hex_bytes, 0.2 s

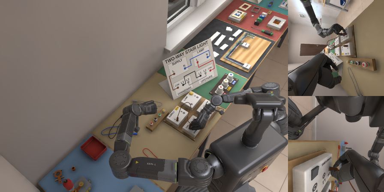R 252 1312 813, -72 69 7, -12 -2 -99, 1, tips 16 34 125, 16 57 126, 6 45 62, -10 43 56, -22 42 51. L -5 1187 858, -7 77 64, -99 0 -10, 10, tips 15 -29 124, 15 -64 125, 7 -44 74, -10 -41 66, -22 -39 60. Base. Camera 1379, -2 78 63, 100 3 0

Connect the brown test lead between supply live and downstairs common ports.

7C77F77F1819A85801F927FC7C280B7FA8278068008008008008008008008008007FF80A80A800800800E68800800800800800800800800800800800800800800800800800800
